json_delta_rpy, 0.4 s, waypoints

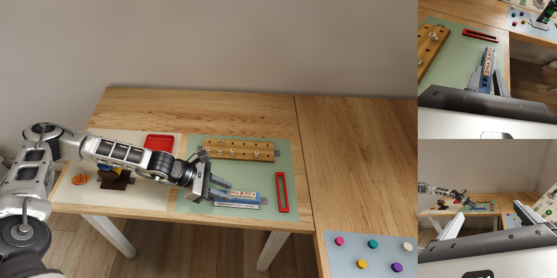R 300 -252 289, 59 80 -7, 80 -57 18, 110. L 473 211 49, 64 -52 -57, -63 -77 0, 27. Camera 259 -53 715, 33 53 -78, 83 -55 -3

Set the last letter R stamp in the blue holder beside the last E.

{"right": {"rotation": {"roll": 0.0, "pitch": 0.0, "yaw": -0.1}}, "left": {"position": {"x": 0.2, "y": -0.1, "z": 8.1}, "rotation": {"roll": 0.0, "pitch": 0.1, "yaw": 0.0}, "grip": 0.25}}
